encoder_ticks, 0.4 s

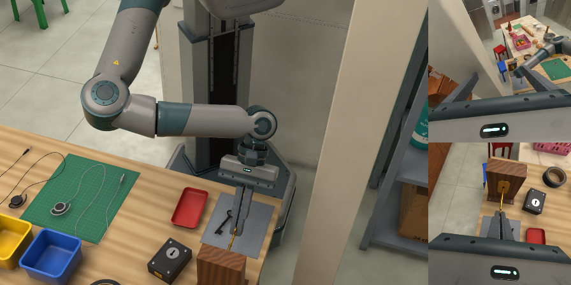R joints 64 43 -86 110 -145 97 113, 632 -313 83, 40 -40 -82, -70 -71 0, 4. L joints 88 18 -37 139 -109 105 52, 480 -15 572, 60 -60 -53, -75 -65 -11, 128. Torso joints 782. Camera 1221 -659 1064, -63 31 -71, 44 90 0
2772,2537,1066,3305,398,3153,3333,4,3044,2256,1627,3626,808,3242,2641,128,782

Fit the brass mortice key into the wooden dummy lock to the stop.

2772,2540,1066,3298,397,3145,3327,0,3044,2256,1626,3626,808,3242,2641,128,782
